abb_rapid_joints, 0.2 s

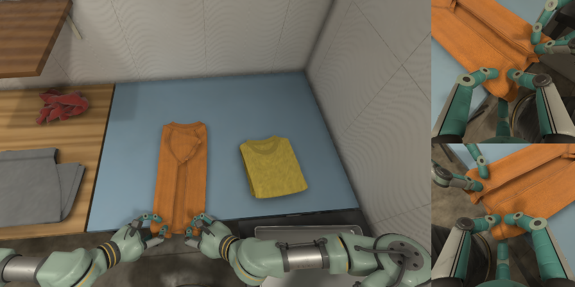R joints 88 55 -108 142 -162 51 -15, 421 -86 13, 47 61 -64, 49 -78 -38, 7, tips 0 -12 144, 10 4 143, -11 5 144. L joints 78 42 -94 139 -164 67 -20, 433 16 15, 47 -60 -65, -48 -79 38, 20, tips 0 17 147, 15 -9 147, -17 -10 146. Torso joints 198. Base. Camera 281 -144 729, 52 -4 -86, -9 -100 0
T_ROB_R: MoveAbsJ [88.2,55.0,-108.1,142.1,-161.8,50.5,-14.5], vmax, fine, tool0;
T_ROB_R: g_MoveTo 7.2;
T_ROB_R: Set_thumb [0.0,-12.0,143.8];
T_ROB_R: Set_index [9.9,4.5,143.3];
T_ROB_R: Set_middle [-10.6,5.5,143.7];
T_ROB_L: MoveAbsJ [78.2,41.6,-93.9,139.0,-164.2,67.5,-19.6], vmax, fine, tool0;
T_ROB_L: g_MoveTo 20.1;
T_ROB_L: Set_thumb [0.0,16.6,146.6];
T_ROB_L: Set_index [15.1,-8.6,146.8];
T_ROB_L: Set_middle [-17.3,-10.2,146.4];
Set_torso [198.4];
Set_base [0.0,0.0,0.0];

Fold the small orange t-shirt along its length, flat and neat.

T_ROB_R: MoveAbsJ [87.7,55.3,-108.2,142.2,-162.3,50.4,-14.6], vmax, fine, tool0;
T_ROB_R: g_MoveTo 0.0;
T_ROB_R: Set_thumb [0.0,4.8,134.1];
T_ROB_R: Set_index [-11.9,-6.6,127.1];
T_ROB_R: Set_middle [11.8,-6.7,127.4];
T_ROB_L: MoveAbsJ [75.4,41.9,-91.4,139.4,-164.6,68.9,-22.0], vmax, fine, tool0;
T_ROB_L: g_MoveTo 12.1;
T_ROB_L: Set_thumb [0.0,12.2,146.6];
T_ROB_L: Set_index [10.6,-5.9,146.8];
T_ROB_L: Set_middle [-13.3,-7.7,146.4];
Set_base [-0.1,0.0,0.0];
